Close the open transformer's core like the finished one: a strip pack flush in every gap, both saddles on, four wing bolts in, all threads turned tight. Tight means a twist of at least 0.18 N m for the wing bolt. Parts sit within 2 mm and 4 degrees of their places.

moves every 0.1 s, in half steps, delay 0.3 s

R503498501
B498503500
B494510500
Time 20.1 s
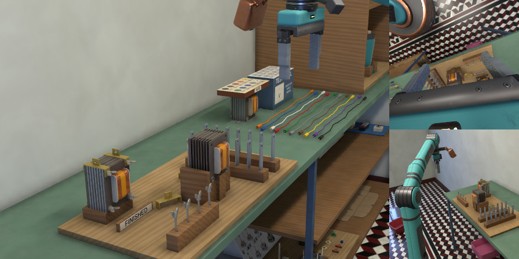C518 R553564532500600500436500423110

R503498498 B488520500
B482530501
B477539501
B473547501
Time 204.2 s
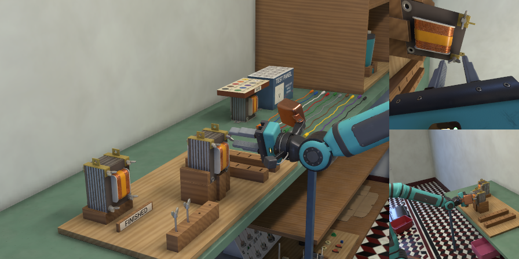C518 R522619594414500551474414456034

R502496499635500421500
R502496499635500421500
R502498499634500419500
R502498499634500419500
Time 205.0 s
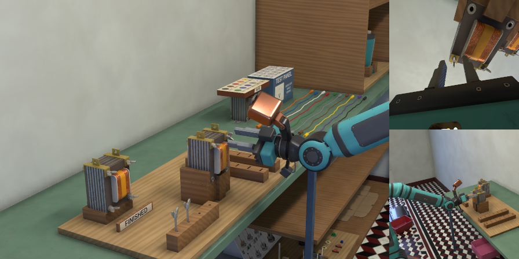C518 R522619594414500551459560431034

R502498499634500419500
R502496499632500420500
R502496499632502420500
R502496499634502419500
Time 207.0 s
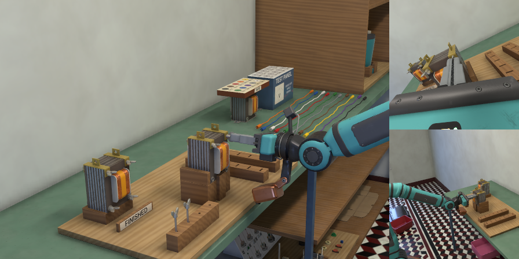C518 R522619594414500551549525583002

R502498499401500560500
R502498499380500572500
R502498499371500578500
R502498499368500580500
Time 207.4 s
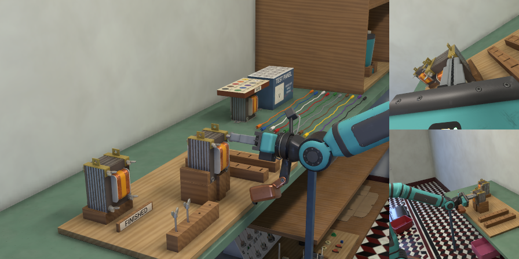C518 R522619594414500551546544577002

R502498499366500581500
R502498499366500581500
R503498501366500581500
R503498501366500581500
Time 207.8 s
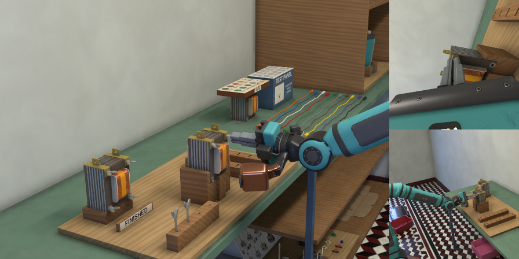C518 R522619594414500551516595527002

R503498501366500581500
R502498499366500581500
R502498499366500581500
R502498499366500581500
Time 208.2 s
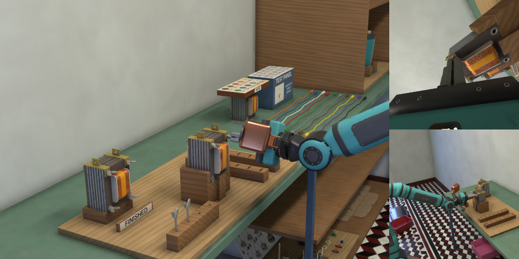C518 R522619594414500551475587457002

R502498499366500581500
R502498499366500581500
R502498499366502581500
R502498499366502581500
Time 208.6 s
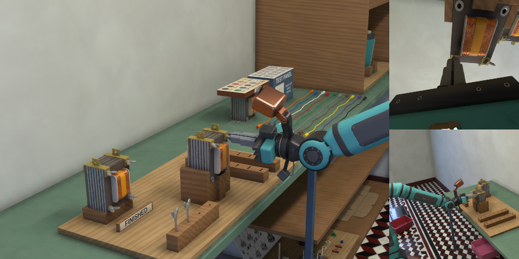C518 R522619594414500551450521416002

R502498499365500579500
R502498499366500581500
R502498499365500579500
R502498499365500579500
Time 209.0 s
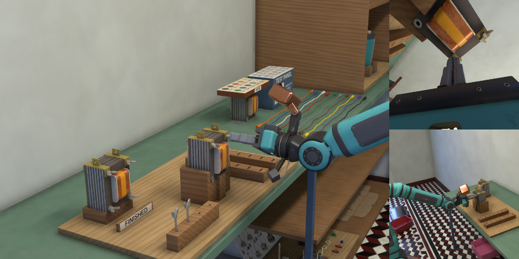C518 R522619594414500551459442430002

R502498499365500579500
R502498499365500579500
R502498499365498579500
R502498499365498579500
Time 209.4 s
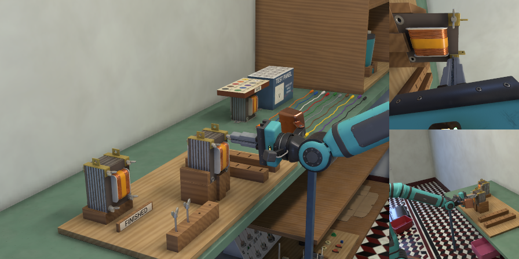C518 R522619594414499551495401490002

R502498499365498579500
R502498499365498579500
R502498499391498564500
R502498499430498543532
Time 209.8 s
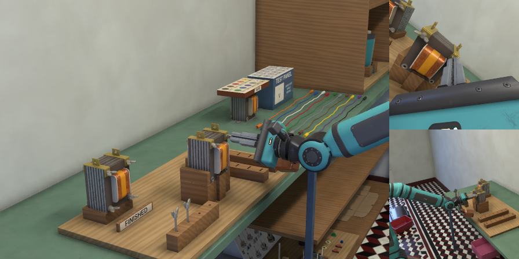C518 R522619594414499552535425557002

hold
hold
hold
R502496499500500500500
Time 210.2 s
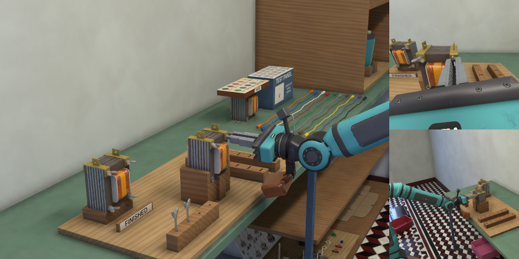C518 R522620594414500551550479584019

R502496499526500485500
R503496498563500462500
R503498498599500440500
R503498498622502427500
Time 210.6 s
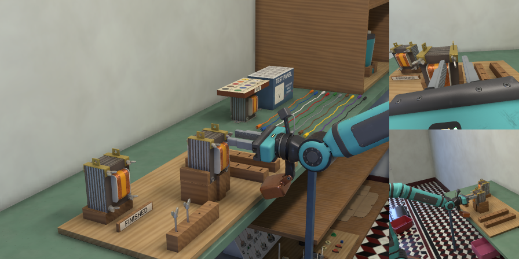C518 R522619594414500551550483585034

R502498499631502423500
R502498499633502422500
R502498499635500421500
R502498499635500421500
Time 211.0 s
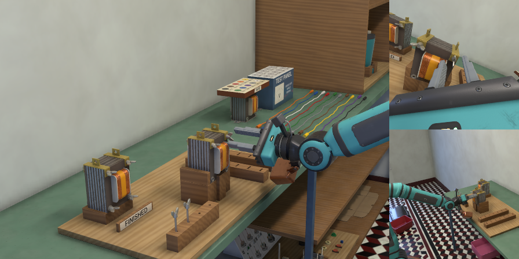C518 R522619594414500551537431563034

R502496499635500421500
R502496499635500421500
R502498499635502421500
R502498499635502421500
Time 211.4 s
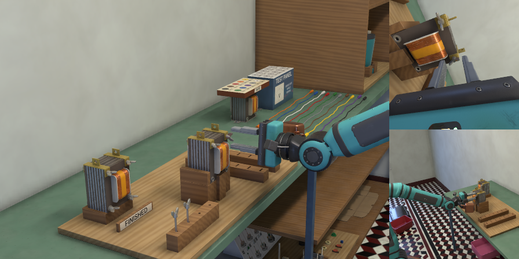C518 R522619594414500551499400498034

R502498499633500422500
R502498499633500422500
R503498501635500421500
R502498499635500421500
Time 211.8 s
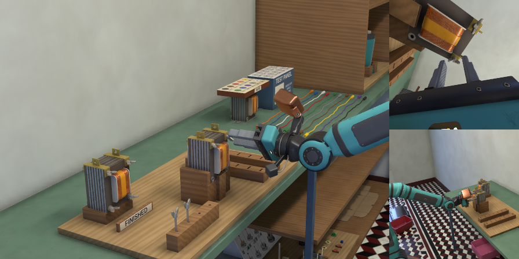C518 R522619594414500551461435435034

R502498499635500421500
R502496499634500419500
R502496499634500419500
R502496499634500419500
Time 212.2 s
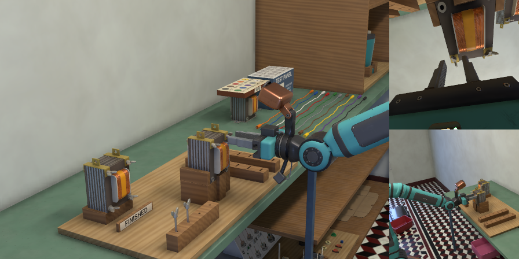C518 R522619594414500551450522416034

R502498499635500421500
R502498499635500421500
R502498499635500421500
R502498499634500419500
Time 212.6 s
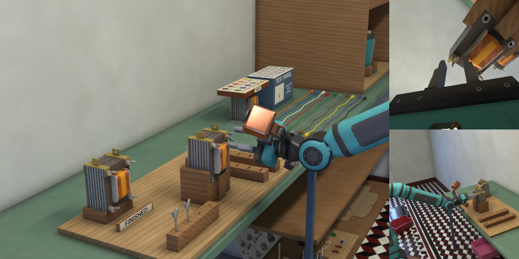C518 R522619594414500551475587458034

R500498500634500419500
R500498500634502419500
R500498500634502419500
R502496499632502420500
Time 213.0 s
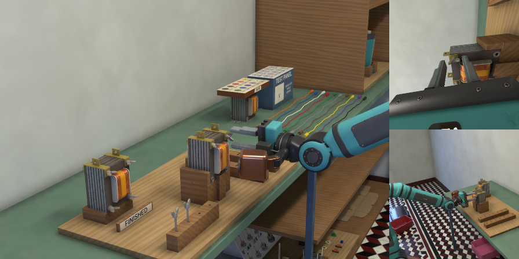C518 R522619594414499551511598519034

R502496499608500434500
R503496498570500457500
hold
R502498499
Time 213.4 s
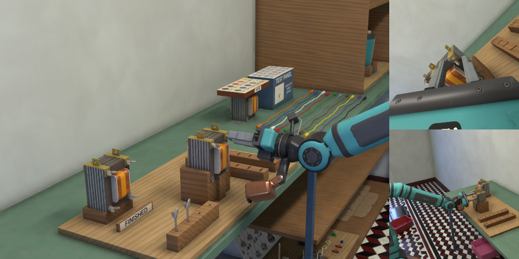C518 R522619594414500551544549575034

hold
hold
R502498499498500501495
hold
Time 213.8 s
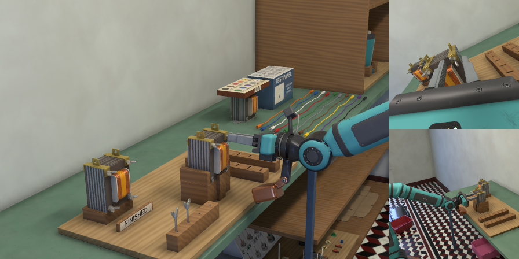C518 R522619594414500551549525583034

hold
hold
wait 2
R503496501500500500471
hold
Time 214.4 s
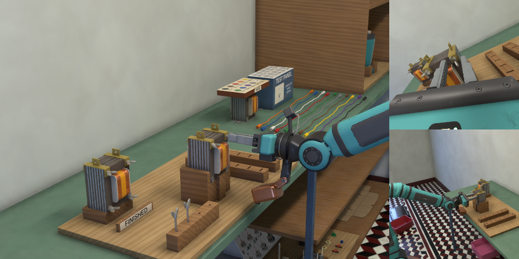C518 R522619594414500551549526583029

hold
R502498499
hold
R502498499477500516500
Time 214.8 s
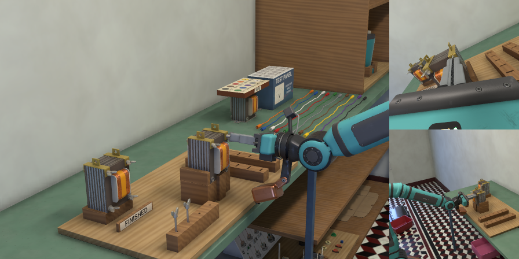C518 R522619594414500551549526583002

R502498499438500537500
R502498499401500560500
R502498499380500572500
R502498499371500578500
R502498499368500580500
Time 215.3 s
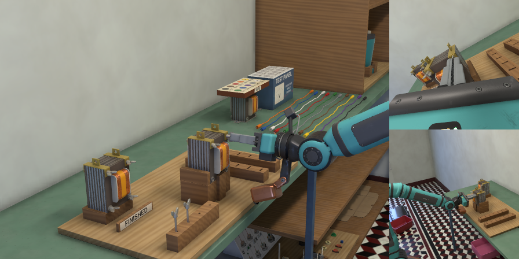C518 R522619594414500551547537580002

R502498499366500581500
R502498499366500581500
R502498499366500581500
R502498499366500581500
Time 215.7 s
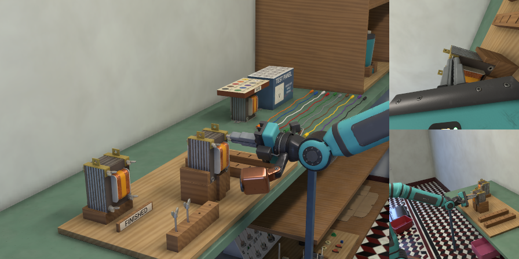C518 R522619594414500551521591535002

R502498499366500581500
R502498499366500581500
R502498499366500581500
R502498499366500581500
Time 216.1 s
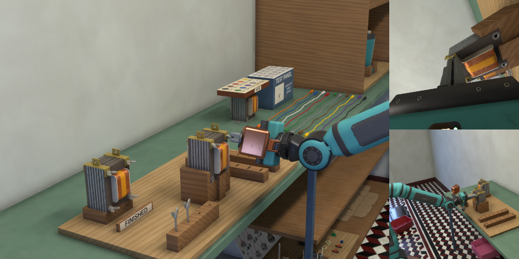C518 R522619594414500551480591465002

R502498499366500581500
R502498499366500581500
R502498499366502581500
R502498499366502581500
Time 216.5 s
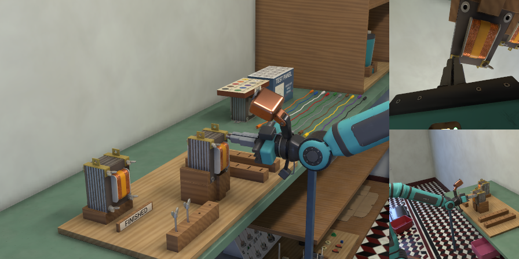C518 R522619594414500551452531418002

R502498499365500579500
R502498499365500579500
R502498499365500579500
R502498499365500579500
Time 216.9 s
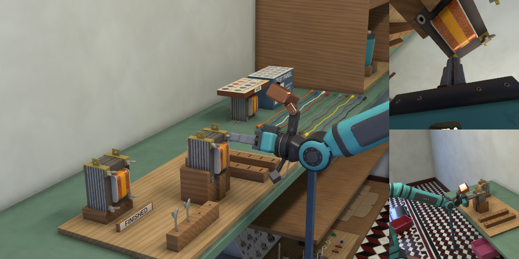C518 R522619594414500551456450425002

R502498499365500579500
R502498499365500579500
R502498499365498579500
R502498499365498579500
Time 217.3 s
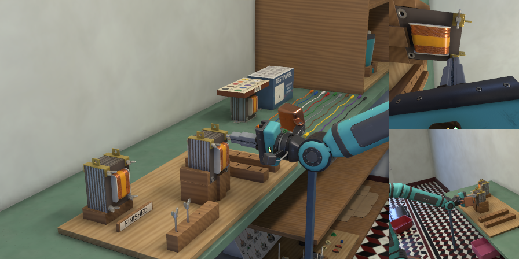C518 R522619594414499551490402481002

R502498499365498579500
R502498499368498580500
R502498499391498564500
R502498499430498543532
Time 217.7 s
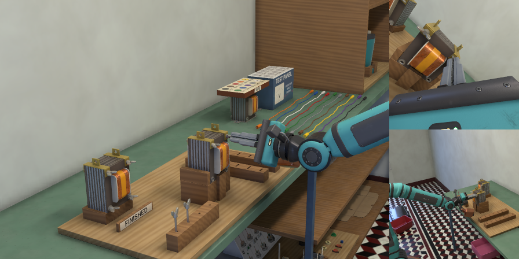C518 R522619594414499552530419550002

hold
hold
R502496499497500502500
hold
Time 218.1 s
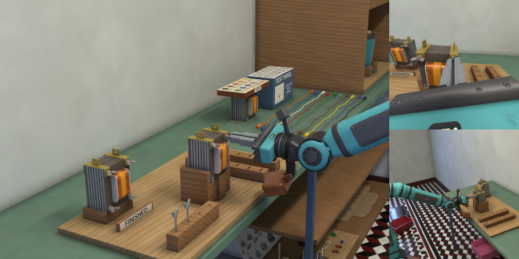C518 R522619594414500551550477583015

R502496499526500485500
R503498498563500462500
R506498498599500440500
R505498497622500427500
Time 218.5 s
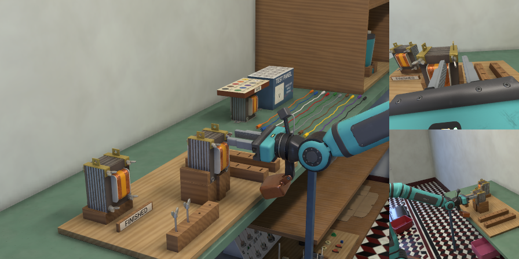C518 R522619594414500551551483585034

R503498498631500423500
R502498499633500422500
R502498499635502421500
R502496499635502421500
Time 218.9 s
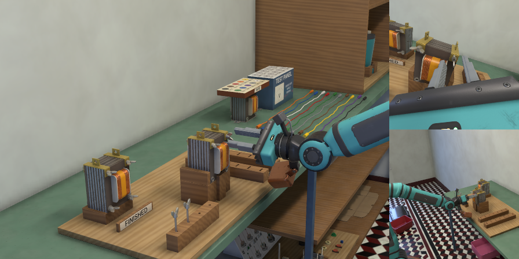C518 R522619594414500551540439568034

R502496499635502421500
R502498499635500421500
R502498499635500421500
R502498499635500421500
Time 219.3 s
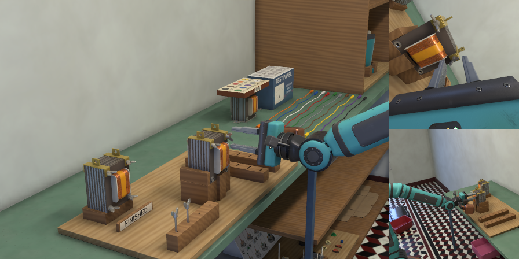C518 R522619594414500551504400507034

R502498499635500421500
R502498499633500422500
R502498499633500422500
R502498499635500421500
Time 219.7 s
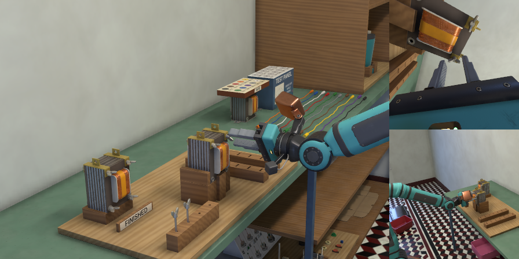C518 R522619594414500551465427441034

R502498499635500421500
R502498499635500421500
R502496499634500419500
R502496499634500419500
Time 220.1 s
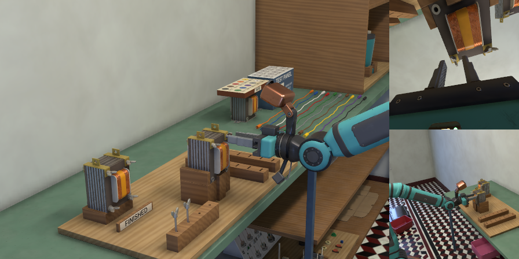C518 R522619594414500551449501414034

R502496499634500419500
R502498499635500421500
R500498500635500421500
R500498500634500419500
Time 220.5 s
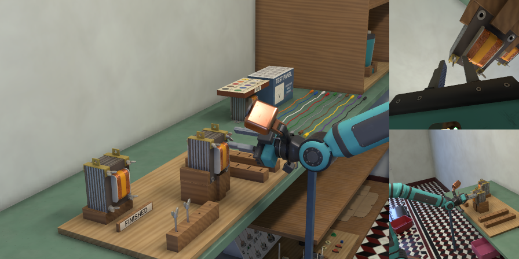C518 R522619594414500551466575444034

R498498501634500419500
R500496500634500419500
R500498500634500419500
R502498499633502422500
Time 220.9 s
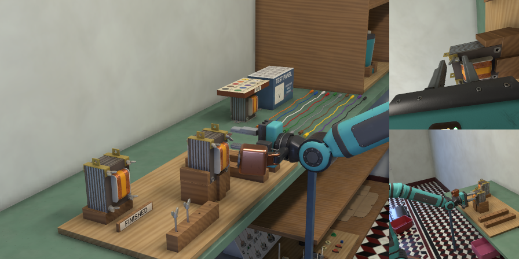C518 R522619594414499551505599510034

R502498499609502436500
R502498499570502457500
hold
R502496499512500492500
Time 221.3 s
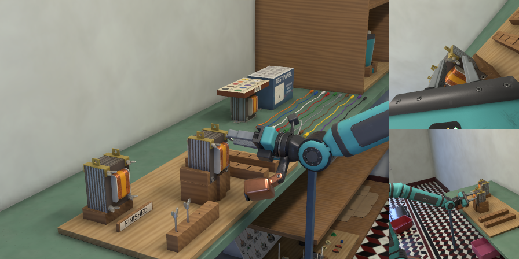C518 R522619594414500551541558570034

hold
hold
hold
R503498501500500500495
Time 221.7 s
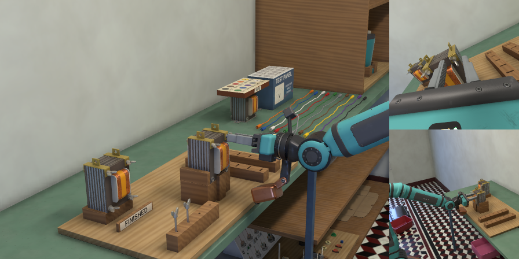C518 R521620594414500551550526583034

hold
R503498498500500500471
R503498498
hold
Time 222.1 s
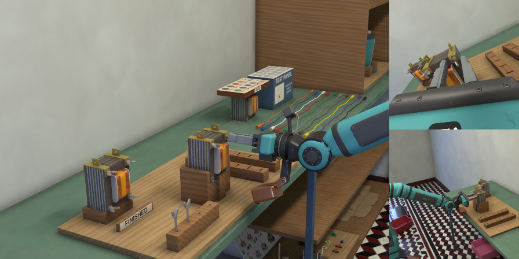C518 R522619594414500551549525583029

hold
hold
R502498499475500517500
R502498499437500538500
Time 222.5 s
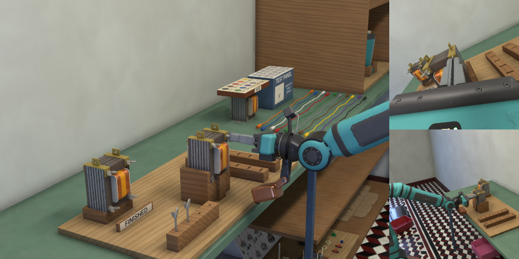C518 R522619594414500551549526583002

R502498499401500560500
R502498499380500572500
R502498499371500578500
R502498499368500580500
R502498499366500581500
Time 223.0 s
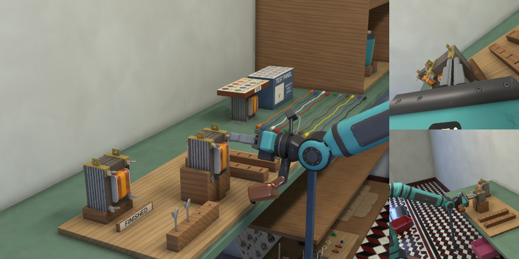C518 R522619594414500551544552573002

R502498499366500581500
R502498499366500581500
R502498499366500581500
R502498499366500581500
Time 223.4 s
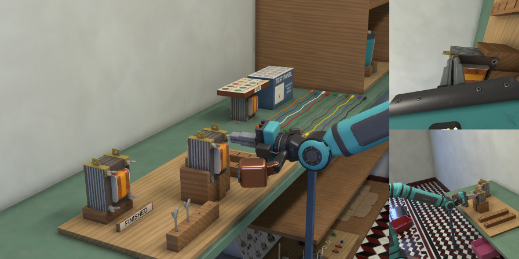C518 R522619594414500551511598518002

R502498499366500581500
R502498499366500581500
R502498499366500581500
R502498499366500581500
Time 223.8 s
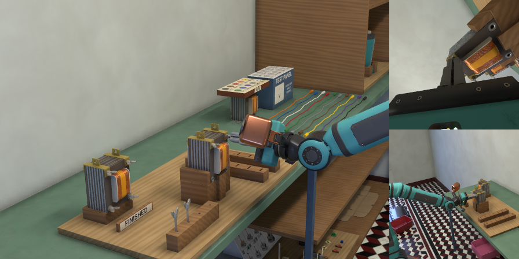C518 R521619594414500551470581450002

R502498499366500581500
R502498499366502581500
R502498499366502581500
R503498498366502581500
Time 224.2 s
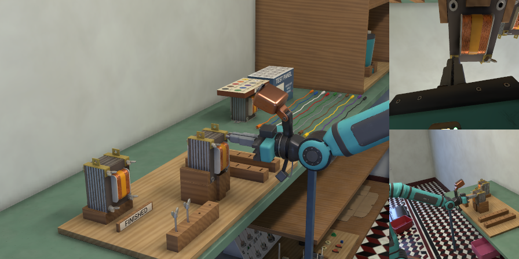C518 R521619594414500551450511414002

R503498498366500581500
R503498498365500579500
R503498498365500579500
R503498498365500579500
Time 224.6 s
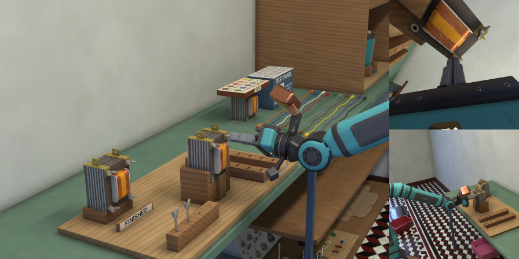C518 R521619594414500551462434436002

R503498498365498579500
R503498498365498579500
R503498498365498579500
R503498498365498579500
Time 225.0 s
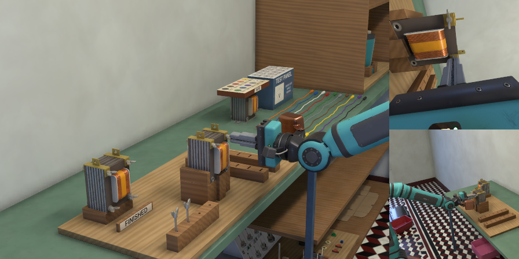C518 R521619594414499551500400499002

R503498498365498579500
R503498498390498565500
R503498498430498543532
hold
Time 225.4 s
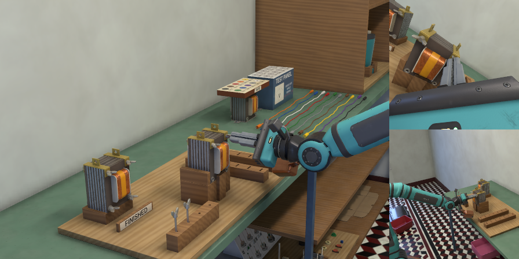C518 R521619594414499552538432563002

R503498498488500508500
hold
hold
R503498501524500486500
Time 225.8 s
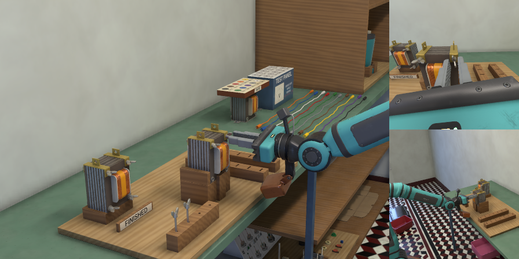C518 R522620594414499551550481584028

R504498499563500462500
R504498499599500440500
R503496498622500427500
R503496498630500421500
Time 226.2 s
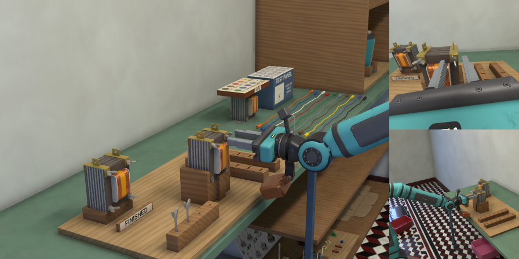C518 R522620594414499551550477583034

R503496498633500422500
R502498499635502421500
R502498499635502421500
R500498500635502421500
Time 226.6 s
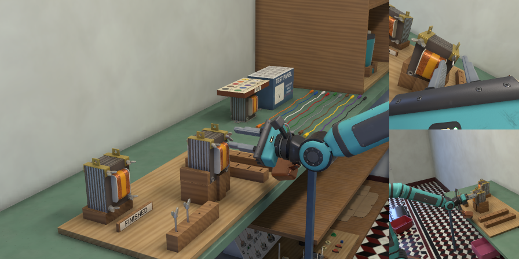C518 R522619594414500551533424556034

R500498500635500421500
R500498500635500421500
R500498500635500421500
R500498500635500421500
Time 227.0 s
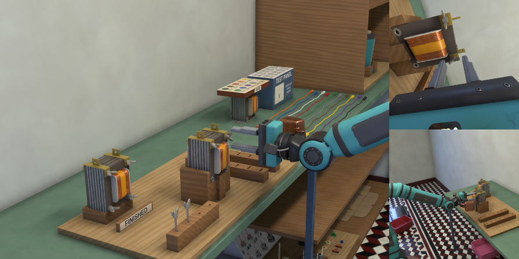C518 R522619594414500551494401489034

R502496499633500422466
R502498499609500436500
R502498499571500459500
R502498499
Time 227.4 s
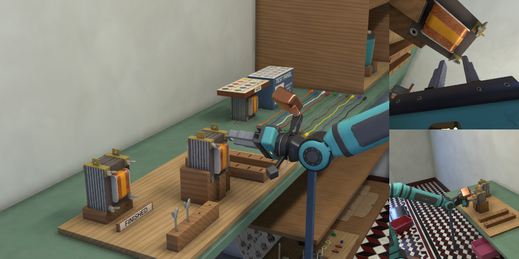C518 R522620594414500551458443430034

hold
R502498499484500508500
R502498499451500528500
R502498499422500546500
